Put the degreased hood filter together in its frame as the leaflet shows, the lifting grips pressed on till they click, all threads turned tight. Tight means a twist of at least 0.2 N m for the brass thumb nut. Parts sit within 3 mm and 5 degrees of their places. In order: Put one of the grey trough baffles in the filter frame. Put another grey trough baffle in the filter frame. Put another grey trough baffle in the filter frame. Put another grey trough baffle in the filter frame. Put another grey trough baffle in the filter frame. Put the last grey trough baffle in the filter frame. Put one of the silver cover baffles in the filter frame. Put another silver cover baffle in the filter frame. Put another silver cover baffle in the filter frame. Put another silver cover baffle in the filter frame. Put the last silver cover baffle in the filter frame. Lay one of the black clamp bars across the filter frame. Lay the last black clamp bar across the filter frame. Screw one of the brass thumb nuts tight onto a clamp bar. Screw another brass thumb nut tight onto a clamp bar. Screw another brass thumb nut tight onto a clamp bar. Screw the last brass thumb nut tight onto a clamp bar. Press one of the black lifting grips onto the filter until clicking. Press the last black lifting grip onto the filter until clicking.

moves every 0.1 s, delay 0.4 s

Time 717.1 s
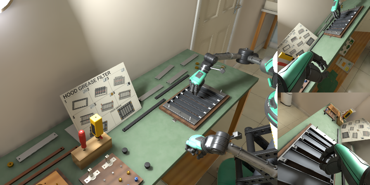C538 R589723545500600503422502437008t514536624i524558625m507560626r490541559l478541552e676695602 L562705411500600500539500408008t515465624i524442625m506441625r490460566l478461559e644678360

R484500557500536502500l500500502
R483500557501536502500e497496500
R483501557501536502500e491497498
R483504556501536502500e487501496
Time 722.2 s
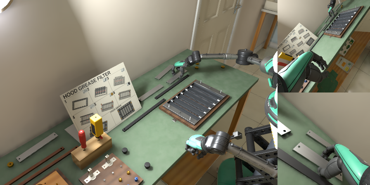C538 R569738608496600504425495566035t515522625i524571625m507571626r490540566l478539559e675697601 L562705411500600500539500408008t515465624i524442625m506441625r490460566l478461559e644678360

R500497500l500500498
R500491500r500500497l500500498
R500481498499499500500
R501467494499497500500i499495499r499501497l500501498
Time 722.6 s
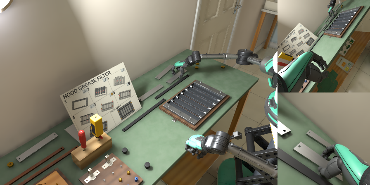C538 R569738608496600504425495566032t515524624i524571625m506571625r491540562l479539556e675697601 L562705411500600500539500408008t515465624i524442625m506441625r490460566l478461559e644678360

R503459486500492500500
R507463473500484500500
R511475463500477500500r500501499l500501499
R512487458500473500500
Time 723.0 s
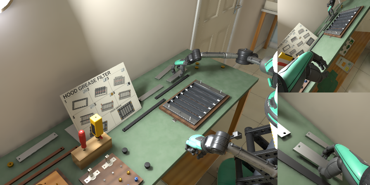C538 R569733607496600503425495566032t515524624i524571625m506571625r491540559l479540554e675696601 L562705411500600500539500408008t515465624i524442625m506441625r490460566l478461559e644678360

R512495457499473500500
R512499456499473500500r500501499l500501499
R512500456499473500500e510497503
R512500456499473500500e507497502
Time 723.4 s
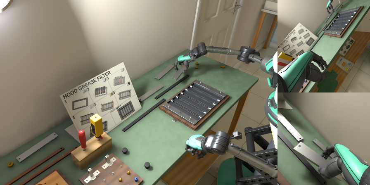C538 R573720596495600503411495546032t515524624i523571625m506571625r490541557l478541552e678692603 L562705411500600500539500408008t515465624i524442625m506441625r490460566l478461559e644678360

R512499457499473500500
R513501457499473500500
R512500457499473500500
R512500456499473500500
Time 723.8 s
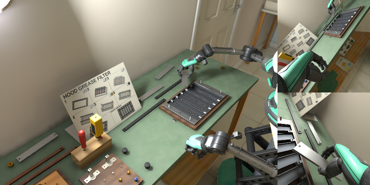C538 R578720579495600501401495510032t515524624i523571625m506571625r490542556l478542551e682692604 L562705411500600500539500408008t515465624i524442625m506441625r490460566l478461559e644678360

R511500456499473500500
R512501456499473500500
R511503458499474500500
R510507462500476500500
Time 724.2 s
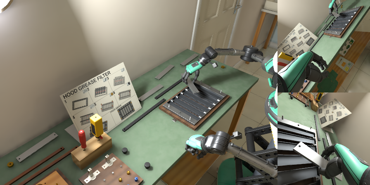C538 R583720561495600499404495472032t515524624i523571625m506571625r490542556l478542551e683692605 L562705411500600500539500408008t515465624i524442625m506441625r490460566l478461559e644677360

R509511469500481500500
R506514481499489499500
R502514493499495499500e499502500
R500509499e501500501
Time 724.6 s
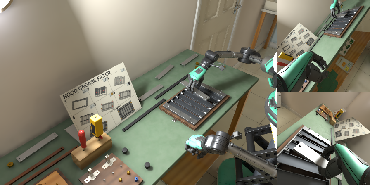C538 R587720546495600497418494443032t515524624i523571625m506571625r490542556l478542551e679695603 L562705411500600500539500408008t515465624i524442625m506441625r490460566l478461559e644677360

hold
hold
hold
hold
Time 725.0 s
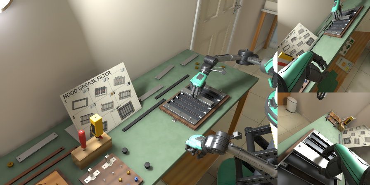C538 R589726537497600496431495428032t515524624i523571625m506571625r490542556l478542551e676697601 L562705411500600500539500408008t515465624i524442625m506441625r490460566l478461559e644678360

R500500501
R500502501501500501500
R501503500502500501500
R501503499502500501500
R500503500
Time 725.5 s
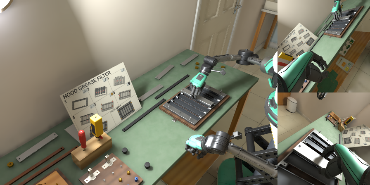C538 R589727537496600496431495428032t515524624i523571625m506571625r490542556l478542551e676697601 L562705411500600500539500408008t515465624i524442625m506441625r490460566l478461559e644678360

R500504500
R500505500
R501504500
R501504500
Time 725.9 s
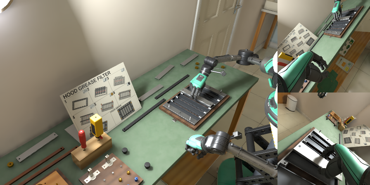C538 R589728537495600498431495428032t515524624i523571625m506571625r490542556l478542551e676697601 L562705411500600500539500408008t515465624i524442625m506441625r490460566l478461559e644678360

R500504500t500508498r500501500
R500505500
R500505500
R501505500
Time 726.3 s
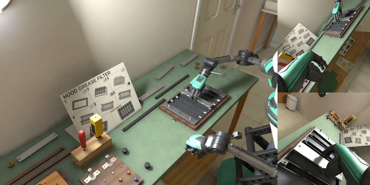C538 R589730537495600498431495428032t515524624i523571625m506571625r490542556l478542551e677698601 L562705411500600500539500408008t515465624i524442625m506441625r490460566l478461559e644678360

R500504500
R500504500
R500504500
R501504500
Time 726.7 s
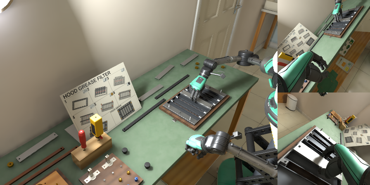C538 R589732537495600498431495428032t515524624i523571625m506571625r490543556l478542551e677699601 L562705411500600500539500408008t515465624i524442625m506441625r490460566l478461559e644678360

R501504500
R500499500
R500499500
hold
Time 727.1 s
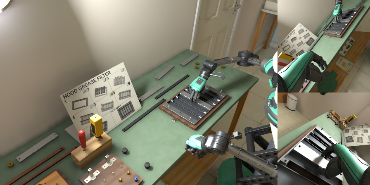C538 R589734537495600498431495428032t515524624i523571625m506571625r490543556l478542551e677699601 L562705411500600500539500408008t515465624i524442625m506441625r490460566l478461559e644678360

hold
hold
hold
Rt500508499
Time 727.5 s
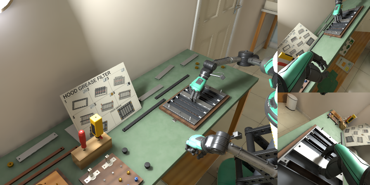C538 R589734537495600498431495428032t515524624i523571625m506571625r490543556l478542551e677699601 L562705411500600500539500408008t515465624i524442625m506441625r490460566l478461559e644678360

Rt500504500i500498500m500498500
R501500501t500500499i500501500m500501500
Rt500499500
R501499501t500498500i500502500m500502500
R501493500
R500485502
R501475510500503500500
R502469522500508500500t500499500m500501500r500498503l501498502
R504473540500514500500t500498500r500497504l501497504
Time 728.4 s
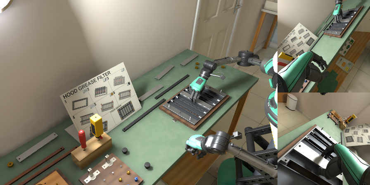C538 R589734538495600498431495428036t515522624i524573625m506573625r490543556l478542551e678699601 L562705411500600500539500408008t515465624i524442625m506441625r490460566l478461559e644678360

R505481555500518500500r500498506l500499504
R507491563500521499500i500501500l500499503
R507496564500522499500
R507499565500522500500r500500502l500500502
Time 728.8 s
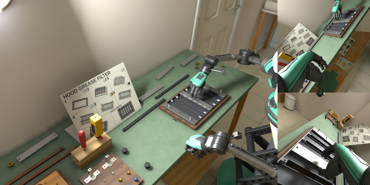C538 R590725542495600498427495431038t515521624i524574625m506574626r490542557l478542551e679696603 L562705411500600500539500408008t515465624i524442625m506441625r490460566l478461559e644678360

R507500565500522500500r500500502l500500502
R507500564500522500500r500500502
R507500564500522500500r500500502l500500502
R507500565501521500500
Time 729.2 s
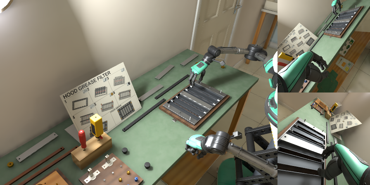C538 R592720565495600499411496454040t515520624i524574625m506575626r490540563l478539556e692690607 L562705411500600500539500408008t515465624i524442625m506441625r490460566l478461559e644678360

R507500565501521500500l501500501
R507499565501522500500
R508500564500522500500
R508500564500522500500
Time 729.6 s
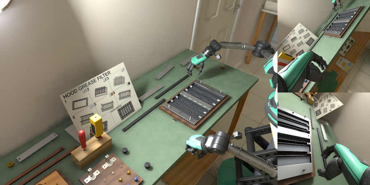C538 R595720591495600500402495483040t515520624i524575625m506575626r490540565l478539558e703685608 L562705411500600500539500408008t515465624i524442625m506441625r490460566l478461559e644678360

R507500564501522500500
R506500564501522500500
R506500564501522500500e489503500
R507503563501522500500
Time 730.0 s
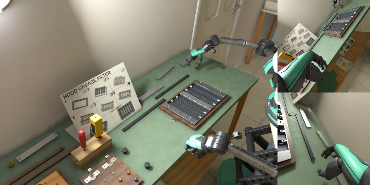C538 R597720618495600501401495514040t515520624i524575625m506575626r490540566l479539559e707683608 L562705411500600500539500408008t515465624i524442625m506441625r490460566l478461559e644678360

R507507561501521500500
R505518551501517500500
R503524538501513500500
R502524520501507500500
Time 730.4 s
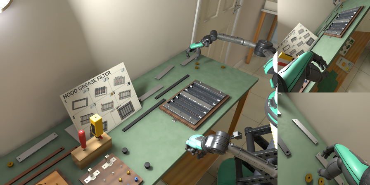C538 R600721644496600502410496543040t515520624i524575625m506575626r490540566l479539559e704684608 L562705411500600500539500408008t515465624i524442625m506441625r490460566l478461559e644678360

R500518507
R500510500
hold
R500500499501500500500
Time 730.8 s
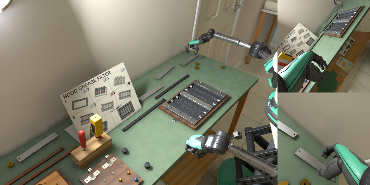C538 R602726665496600502423496564040t515520624i524575625m506575626r490540566l479539559e696687607 L562705411500600500539500408008t515465624i524442625m506441625r490460566l478461559e644678360

hold
R500500500
R500501500t500495501i500504500m500504500
R499502499
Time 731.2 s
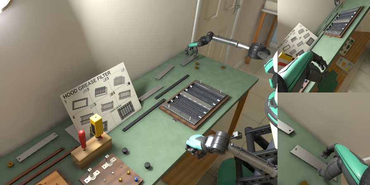C538 R602731667496600503425495566040t515520624i524575625m506575626r490540566l479539559e696688607 L562705411500600500539500408008t515465624i524442625m506441625r490460566l478461559e644677360

R499504498
R499504498
R499504499
R499504499500501501500
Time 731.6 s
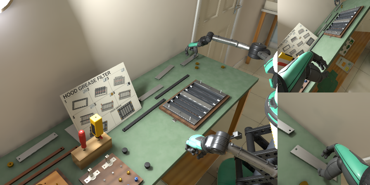C538 R602732667496600504425495566042t515519624i524576625m506576626r490540566l479539559e696688607 L562705411500600500539500408008t515465624i524442625m506441625r490460566l478461559e644677360

R499505499
R500505499
R500505499
R500506500
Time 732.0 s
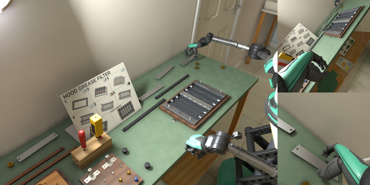C538 R602733666496600504425495566049t514515625i524578625m506579626r490540566l479539559e696689607 L562705411500600500539500408008t515465624i524442625m506441625r490460566l478461559e644678360

R500506500
R500506500
R500506500
R500506500
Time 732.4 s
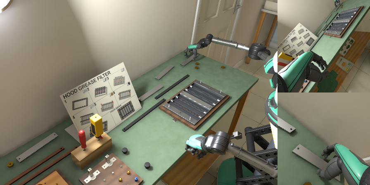C538 R601735666496600504425494566049t514515625i524578625m506579626r490540566l479539559e696689607 L562705411500600500539500408008t515465624i524442625m506441625r490460566l478461559e644678360

R500505500
R500500500
hold
Rt501498499
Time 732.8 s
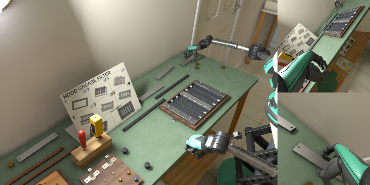C538 R601738666496600504425494566049t514515625i524578625m506579626r490540566l479539559e696690607 L562705411500600500539500408008t515465624i524442625m506441625r490460566l478461559e644678360

Rt501499499
hold
hold
Rt500505501i500495500m500494500
